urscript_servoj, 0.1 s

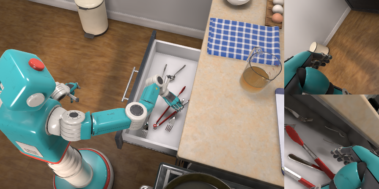R joints 66 60 -72 61 35 -87 128, 353 -466 805, 16 -24 -96, -45 -88 14, 63, tips 10 -6 81, 14 68 83, 3 68 83, -8 68 80, -18 66 69. L joints 14 -5 -50 133 -26 -115 34, 254 -16 827, -5 0 -100, -100 0 5, 63, tips 10 8 81, 14 -69 82, 3 -70 83, -8 -70 80, -19 -69 68. Torso joints 291. Camera -179 -458 1843, 45 13 -88, 28 -96 0
servoj([1.1471, 1.0518, -1.2506, 1.0579, 0.6100, -1.5202, 2.2301]) # right
rq_move(0) # right
set_thumb([0.010, -0.006, 0.081]) # right
set_index([0.014, 0.068, 0.083]) # right
set_middle([0.003, 0.068, 0.083]) # right
set_ring([-0.008, 0.068, 0.080]) # right
set_little([-0.018, 0.066, 0.069]) # right
servoj([0.2386, -0.0918, -0.8709, 2.3144, -0.4605, -2.0128, 0.5850]) # left
rq_move(0) # left
set_thumb([0.010, 0.008, 0.081]) # left
set_index([0.014, -0.069, 0.082]) # left
set_middle([0.003, -0.070, 0.083]) # left
set_ring([-0.008, -0.070, 0.080]) # left
set_little([-0.019, -0.069, 0.068]) # left
set_torso([0.291])

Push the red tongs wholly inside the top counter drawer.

servoj([1.0848, 1.0377, -1.2503, 1.0333, 0.6026, -1.4660, 2.2879]) # right
rq_move(44) # right
set_thumb([0.010, 0.001, 0.082]) # right
set_index([0.014, 0.062, 0.083]) # right
set_middle([0.003, 0.064, 0.083]) # right
set_ring([-0.008, 0.063, 0.080]) # right
set_little([-0.018, 0.061, 0.071]) # right
